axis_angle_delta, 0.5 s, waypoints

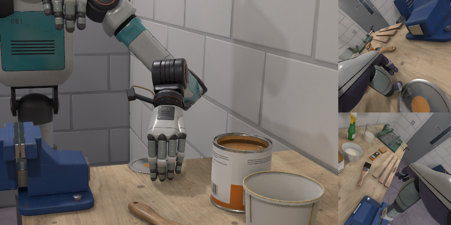R 622 46 323, 0 0 -100, 100 0 0, 93, tips 15 -10 122, 21 103 119, 4 105 123, -13 105 119, -28 101 98. L 555 217 17, 11 -4 -99, -93 35 -12, 27, tips 15 -28 122, 21 -70 123, 4 -70 123, -12 -70 120, -27 -72 107. Camera 1456 -48 379, -92 29 -24, 30 95 2

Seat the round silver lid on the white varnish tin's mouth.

right position: 0.0 0.0 0.0; rotation: 0.01 0.11 -0.99 0.1
left position: -1.1 0.0 -0.2; rotation: -0.79 0.17 0.59 0.5; gripper: 3.5; thumb: 0.1 0.8 0.1; index: 0.0 0.0 0.0; middle: 0.0 0.0 0.0; ring: 0.0 -0.1 0.0; little: 0.0 0.0 0.0
